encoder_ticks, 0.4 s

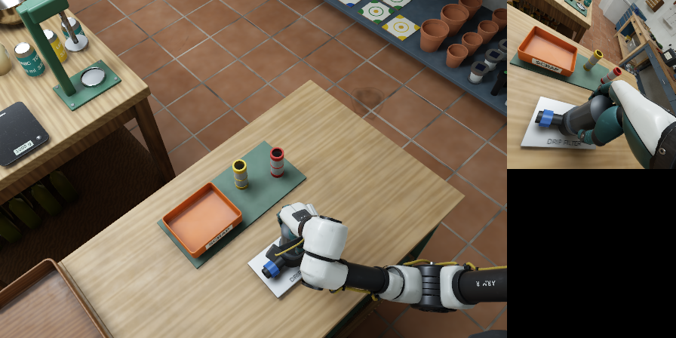R joints 19 14 108 -20 -108 54, 449 -386 993, 2 1 -100, 42 -91 0, 60, tips 15 10 124, 21 84 126, 4 84 126, -13 84 121, -28 87 109. Torso joints 403. Base. Camera 472 69 2012, 6 -53 -84, -100 -3 -5
2269,2208,3282,1824,821,2663,60,15,10,124,21,84,126,4,84,126,-13,84,121,-28,87,109,403,0,0,2048

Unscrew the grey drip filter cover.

2316,2168,3208,1729,771,2752,35,16,21,124,21,77,125,4,79,125,-13,76,121,-28,78,109,403,0,0,2048
